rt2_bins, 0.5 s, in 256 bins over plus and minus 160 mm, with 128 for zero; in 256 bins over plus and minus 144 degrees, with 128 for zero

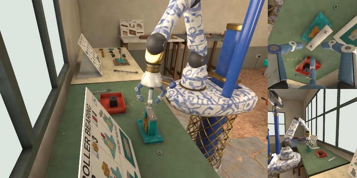R 417 237 132, 4 1 -100, 98 18 4, 56, tips 0 -36 137, 31 18 137, -31 18 137. Base. Camera 624 802 508, -21 -86 -46, -97 22 2

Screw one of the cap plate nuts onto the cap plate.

0 98 63 91 128 129 159 154 128 128 128 128 128 128 128 128 128 128 128 128
